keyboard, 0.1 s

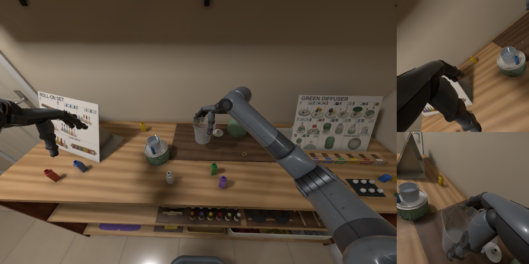R 24 425 497, -31 93 -20, -54 0 84, 87, tips 16 -3 124, 29 102 123, 6 99 126, -17 100 121. L -417 312 306, -1 100 -1, -3 -1 -100, 96, tips 17 13 122, 29 -106 123, 6 -107 125, -18 -107 121. Base. Head 2 43. Camera 603, 0 68 73, 100 0 0

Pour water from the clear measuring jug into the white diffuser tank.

R> d21 s6 e1 x15
